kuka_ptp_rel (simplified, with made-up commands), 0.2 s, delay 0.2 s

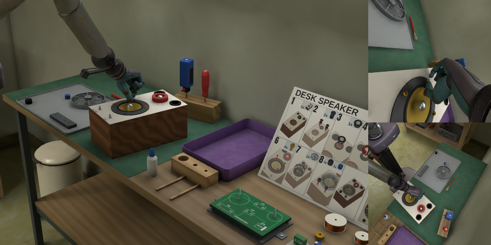R joints 57 62 35 104 -44 -9 -47, 560 -178 135, 27 -27 -93, 79 62 5, 5, tips 18 33 106, 18 61 108, 7 44 74, -10 40 66, -21 39 60. Torso joints 886. Base. Camera -424 -1495 821, 62 66 -43, 73 -68 1

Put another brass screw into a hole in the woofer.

PTP_REL {A1 -4.38, A2 -3.18, A3 -4.55, A4 1.19, A5 5.79, A6 -3.04, A7 1.72}
GRIP(5.3)
